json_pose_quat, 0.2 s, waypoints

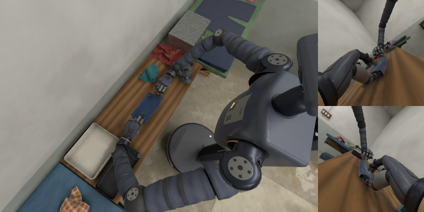R 477 -50 32, 3 73 -68, 2 68 73, 29, tips 15 25 124, 24 69 125, 7 69 125, -10 40 66, -21 39 59. L 479 165 45, 7 -77 -64, -5 63 -77, 29, tips 15 -25 124, 24 -69 126, 6 -69 125, -10 -40 66, -22 -39 59. Base. Camera 311 347 876, 14 -35 -92, -85 -52 7
{"right": {"position": [0.477, -0.050, 0.032], "rotation": [0.011, 0.018, 0.917, 0.399], "gripper": 0.029, "thumb": [0.015, 0.025, 0.124], "index": [0.024, 0.069, 0.125], "middle": [0.007, 0.069, 0.125], "ring": [-0.010, 0.040, 0.066], "little": [-0.021, 0.039, 0.059]}, "left": {"position": [0.479, 0.165, 0.045], "rotation": [0.019, -0.038, 0.904, -0.426], "gripper": 0.029, "thumb": [0.015, -0.025, 0.124], "index": [0.024, -0.069, 0.126], "middle": [0.006, -0.069, 0.125], "ring": [-0.010, -0.040, 0.066], "little": [-0.022, -0.039, 0.059]}, "base": [0.000, 0.000, 0.000]}

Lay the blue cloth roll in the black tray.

{"right": {"position": [0.478, -0.040, 0.032], "rotation": [0.014, 0.024, 0.921, 0.390], "index": [0.024, 0.067, 0.125], "little": [-0.021, 0.040, 0.058]}, "left": {"position": [0.480, 0.154, 0.045], "middle": [0.006, -0.067, 0.125], "little": [-0.021, -0.039, 0.059]}, "base": [0.001, 0.000, 0.000]}
